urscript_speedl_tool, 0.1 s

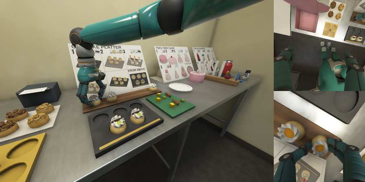R -188 202 358, 0 100 0, -46 0 -89, 39, tips 0 -28 145, 12 28 146, -12 28 146. L -341 -178 -16, 1 100 0, 77 -1 63, 126, tips 0 75 145, 12 -74 147, -12 -74 147. Base. Head -39 24. Camera 234, 0 41 91, 100 0 0

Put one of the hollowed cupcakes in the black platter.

speedl(in_tool([0.001, 0.000, -0.106, 0.00, 0.00, 0.00]), a=5) # right
rq_move(207) # right
set_thumb([0.000, 0.000, 0.000]) # right
set_index([0.000, 0.000, 0.000]) # right
set_middle([0.000, 0.000, 0.000]) # right
speedl(in_tool([0.000, 0.000, 0.000, 0.00, 0.00, 0.00]), a=5) # left
rq_move(0) # left
set_thumb([0.000, 0.000, 0.000]) # left
set_index([0.000, 0.000, 0.000]) # left
set_middle([0.000, 0.000, 0.000]) # left
set_base([0.000, 0.000, 0.00])
set_head([0.00, 0.00])
